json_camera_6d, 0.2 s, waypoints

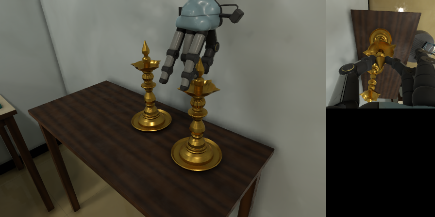R 98 -107 601, 5 87 50, -69 39 -61, 20, tips 0 -24 176, 30 100 175, 0 19 178, -30 107 171. Camera 522, -4 -86 -50
{"arm": {"position": [0.098, -0.107, 0.601], "rotation": [0.724, 0.310, -0.616, -0.688, 0.392, -0.611], "gripper": 0.020, "thumb": [0.000, -0.024, 0.176], "index": [0.030, 0.100, 0.175], "middle": [0.000, 0.019, 0.178], "ring": [-0.030, 0.107, 0.171]}}

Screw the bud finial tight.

{"arm": {"position": [0.096, -0.108, 0.600], "rotation": [0.437, 0.427, -0.792, -0.898, 0.256, -0.358], "gripper": 0.005, "thumb": [0.000, 0.002, 0.164], "index": [0.030, 0.099, 0.175], "middle": [0.000, -0.018, 0.157], "ring": [-0.030, 0.108, 0.170]}}
